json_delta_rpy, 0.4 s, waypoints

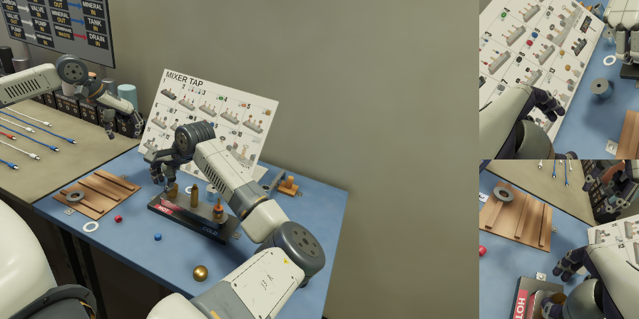R 527 93 80, -1 1 -100, 34 94 1, 36, tips 22 28 122, 24 79 125, 6 79 126, -10 41 66, -22 39 59. L 592 301 143, 0 0 -100, -76 64 0, 51, tips 15 -14 124, 24 -80 126, 6 -80 125, -10 -40 66, -22 -39 59. Base. Camera 38 -308 576, 79 31 -53, 43 -90 12

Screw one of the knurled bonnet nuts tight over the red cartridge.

{"right": {"position": {"x": 9.3, "y": -14.3, "z": -2.9}, "rotation": {"roll": -0.3, "pitch": -0.4, "yaw": -0.1}, "grip": 0.38, "thumb": {"thumb_x": -8.4, "thumb_y": -7.5, "thumb_z": 2.6}, "index": {"index_x": 0.0, "index_y": -5.0, "index_z": 0.0}, "middle": {"middle_x": 0.0, "middle_y": -6.0, "middle_z": 0.0}, "ring": {"ring_x": 0.0, "ring_y": 0.1, "ring_z": 0.2}, "little": {"little_x": 0.2, "little_y": 0.0, "little_z": 0.6}}, "left": {"position": {"x": 3.2, "y": -1.2, "z": -1.6}, "rotation": {"roll": 0.1, "pitch": 0.2, "yaw": 0.0}, "thumb": {"thumb_x": 0.1, "thumb_y": 0.3, "thumb_z": 0.0}, "index": {"index_x": 0.0, "index_y": 0.1, "index_z": 0.0}, "middle": {"middle_x": 0.0, "middle_y": 0.1, "middle_z": 0.0}, "ring": {"ring_x": 0.0, "ring_y": 0.0, "ring_z": 0.1}, "little": {"little_x": 0.2, "little_y": 0.3, "little_z": 0.7}}, "base": {"forward": 0.0, "left": -0.1, "turn_left": 0.0}}
